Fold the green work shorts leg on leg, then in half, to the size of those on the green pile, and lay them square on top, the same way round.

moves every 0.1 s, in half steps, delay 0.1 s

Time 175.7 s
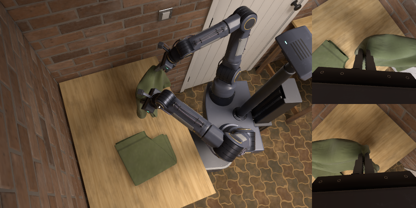C567 R520777418448585503530515594003e625711442 L500777371461585535546485588006e581725296

R501498497 B485542453
L499500504 B488534462
B492522475
B495511487
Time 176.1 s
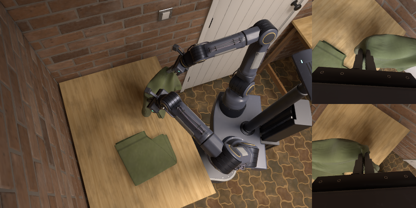C567 R533777416449585511542514589003e638711428 L508777372466585540557485581006e578725289

hold
hold
L503498501500500500500
hold
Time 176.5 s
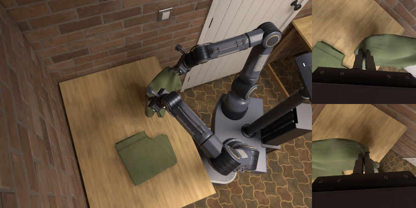C567 R535777416449585511544514589003e639711428 L509777373467585540558485580006e578725289

hold
hold
hold
hold
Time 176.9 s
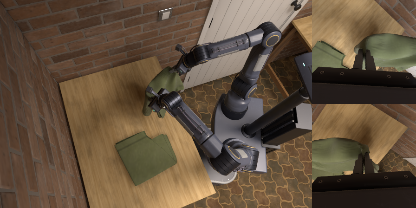C567 R535777416449585511544514589003e639711428 L509777373467585540558485580006e578725289

hold
hold
hold
hold
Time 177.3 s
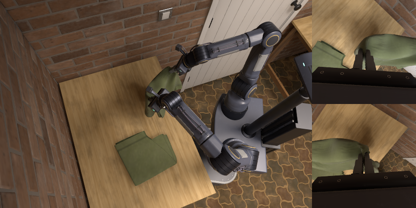C567 R535777416449585511544514589003e639711428 L509777373467585540558485580006e578725289

hold
hold
hold
hold
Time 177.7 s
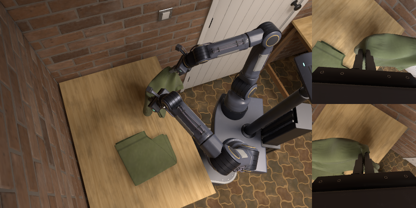C567 R535777416449585511544514589003e639711428 L509777373467585540558485580006e578725289

hold
hold
hold
hold
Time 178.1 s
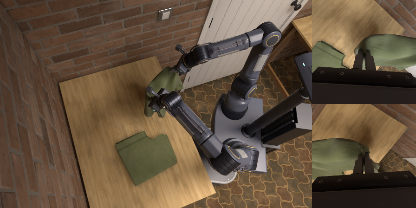C567 R535777416449585511544514589003e639711428 L509777373467585540558485580006e578725289

hold
hold
hold
hold
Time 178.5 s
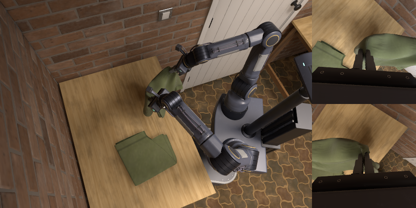C567 R535777416449585511544514589003e639711428 L509777373467585540558485580006e578725289

hold
hold
hold
hold
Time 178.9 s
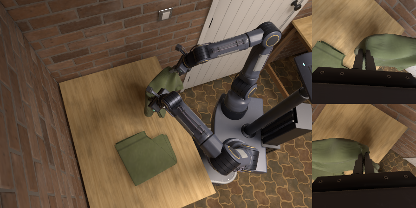C567 R535777416449585511544514589003e639711428 L509777373467585540558485580006e578725289

hold
hold
hold
hold
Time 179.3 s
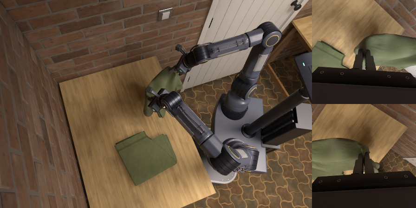C567 R535777416449585511544514589003e639711428 L509777373467585540558485580006e578725289

hold
hold
hold
hold
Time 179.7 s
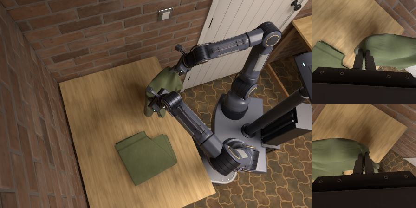C567 R535777416449585511544514589003e639711428 L509777373467585540558485580006e578725289

hold
hold
hold
hold
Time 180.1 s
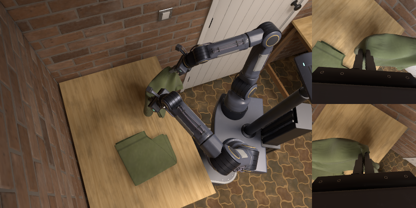C567 R535777416449585511544514589003e639711428 L509777373467585540558485580006e578725289

hold
hold
hold
hold
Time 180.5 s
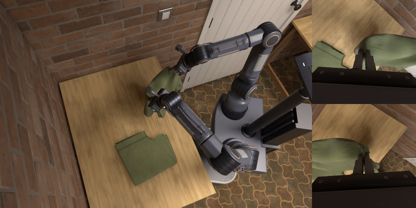C567 R535777416449585511544514589003e639711428 L509777373467585540558485580006e578725289

hold
hold
hold
hold
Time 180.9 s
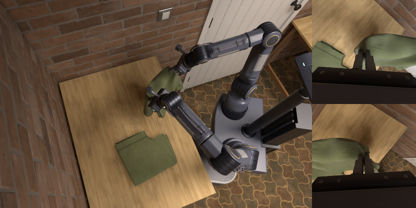C567 R535777416449585511544514589003e639711428 L509777373467585540558485580006e578725289

hold
hold
R497500490501504502500 L493500492501502502500
R491500480501506504500 L483500487501506504500
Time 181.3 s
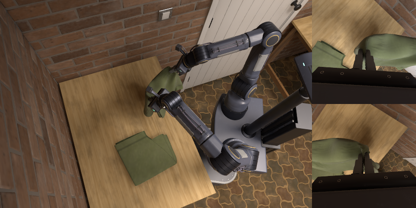C567 R534777415449585512545514588003e639710427 L508777372466585541559486579006e578725288

R487502473503508503500 L475502481504508505500
R486502469503508503500 L472504478504508505500
R483504466503510503500 L469504475504508505500
R481504462504510505500 L467504475504510507500
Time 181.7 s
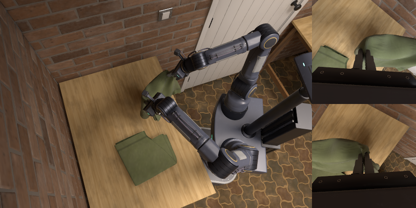C567 R531778409448584517550514586003e634709423 L502778368466583544564486575006e576728285

R480506458504510505500 L463506472504510507500
R479508456504512505500 L462508468502510508500
R478508452504514505500 L462508468502512508500
R479510448502514506500 L461510464504514507500
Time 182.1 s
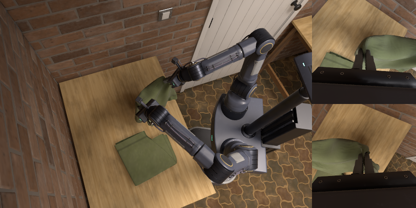C567 R526780399447581524557513581003e626709414 L493780362466580549571488569006e572732281

R478512446504514507500 L460510462505512509500
R478512446504514507500 L460510462505512509500
R481512447504514505500 L463512464504512507500
R480512445504514505500 L462514462504512507500
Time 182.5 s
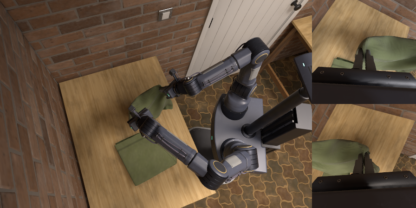C567 R521783387446578532564514575003e618710401 L484783353467577555578489562006e568739276

R479514444504512505500 L465514463506512506500
R481516443503512503500 L466516461506512506500
R482516445503512503500 L469516464504512507500
R485516446504512505500 L469516464504510507500
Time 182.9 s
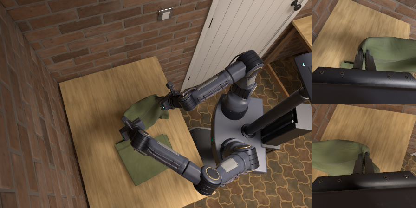C567 R515788373448575540572514568003e611714387 L475788343469572562584491553006e564747271

R485516448504512505500 L472516465504510507500
R486516450503512503500 L477516468504510505500
R488516456503510503500 L480514471504508505500
R491514459503508503500 L481514473504508505500
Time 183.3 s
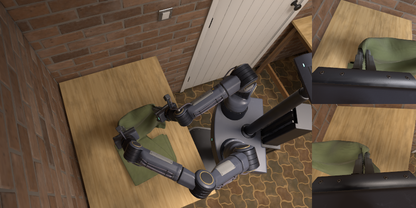C567 R512792362449573546577514563003e606720374 L470792336470569566588493547006e561755269

R493510466503508503500 L484510478503506503500
R495510472501506502500 L488508483501506504500
R498506486501504502500 L495504491
R501500497
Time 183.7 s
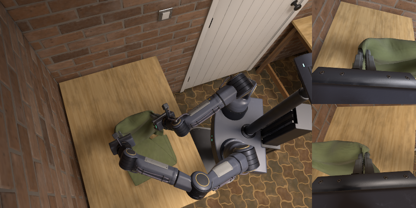C567 R511794357450572549579514560003e603724368 L467794332472568568590494543006e559759268

R503496501500500500500
hold
hold
hold
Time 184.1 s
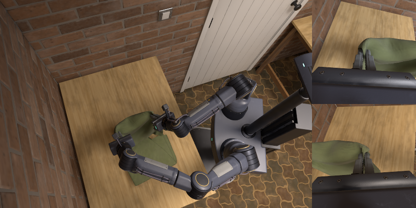C567 R511793357450572549579514560003e603725368 L467794332472568567590494544006e559759268

hold
R503498503 L503496503
R504496505 L504496505
L504496505
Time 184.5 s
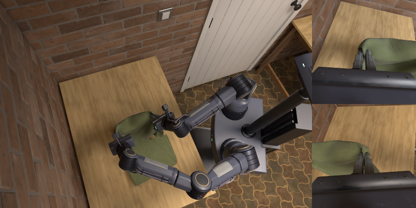C567 R511793357450572549579514560003e603724368 L467793332472568567590494544006e559759269

hold
hold
hold
hold
